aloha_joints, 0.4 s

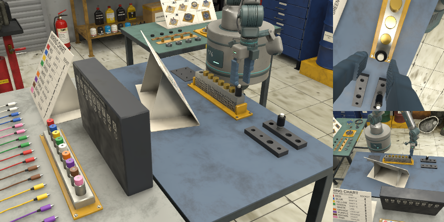R joints -56 37 106 0 38 -34, 328 442 146, -1 -1 -100, -100 0 1, 42. Torso joints 305. Base. Camera 1175 1394 726, -40 -77 -50, -88 47 -2
[-0.977, 0.650, 1.843, 0.007, 0.664, -0.601, 0.47, 0.305, 0.000, 0.000, 0.000]

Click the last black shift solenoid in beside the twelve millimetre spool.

[-1.074, 0.771, 1.627, 0.005, 0.758, -0.502, 0.47, 0.305, 0.000, 0.000, 0.000]
